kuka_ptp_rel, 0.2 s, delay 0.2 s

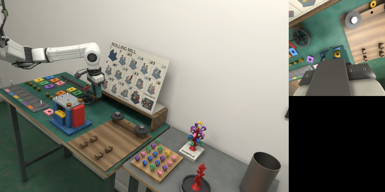R joints -60 61 83 102 -58 -95 -33, 801 44 170, 15 -1 -99, -6 -100 0, 22. Torso joints 570. Base. Camera 179 -851 741, 66 59 -46, 71 -70 12

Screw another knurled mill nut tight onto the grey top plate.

PTP_REL {A1 -7.77, A2 0.66, A3 1.20, A4 3.73, A5 -1.84, A6 -0.39, A7 4.43}
GRIP(0.1)
